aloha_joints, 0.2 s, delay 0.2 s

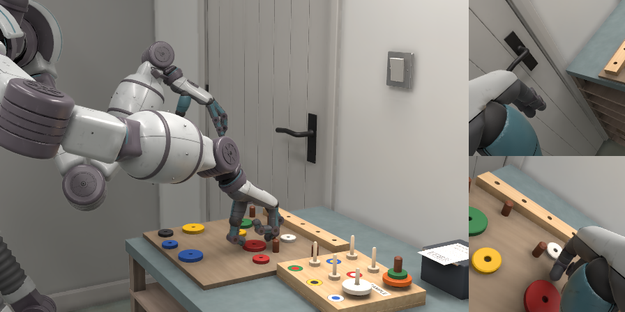R joints 91 59 -93 105 -126 41 -146, 712 -251 27, -1 -1 -100, 90 43 -1, 31, tips 24 22 137, 24 94 138, 9 54 92. L joints 44 -23 17 138 -19 -115 -32, 561 217 206, 0 0 -100, -100 0 0, 119, tips 21 13 152, 30 -130 154, 6 -130 154. Torso joints 494. Base. Camera 634 -1710 571, 2 97 -22, 100 -2 0
[0.759, -0.410, 0.293, 2.417, -0.335, -2.012, -0.553, 1.00, 0.021, 0.013, 0.152, 0.030, -0.130, 0.154, 0.006, -0.130, 0.154, 1.593, 1.038, -1.625, 1.831, -2.198, 0.719, -2.548, 0.26, 0.024, 0.022, 0.137, 0.024, 0.094, 0.138, 0.009, 0.054, 0.092, 0.494, 0.000, 0.000, 0.000]

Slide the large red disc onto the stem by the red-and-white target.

[0.758, -0.410, 0.294, 2.416, -0.334, -2.011, -0.553, 1.00, 0.021, 0.013, 0.152, 0.030, -0.130, 0.154, 0.006, -0.130, 0.154, 1.596, 1.032, -1.647, 1.819, -2.204, 0.699, -2.543, 0.12, 0.024, 0.026, 0.134, 0.025, 0.089, 0.135, 0.009, 0.054, 0.092, 0.495, 0.000, 0.000, 0.000]
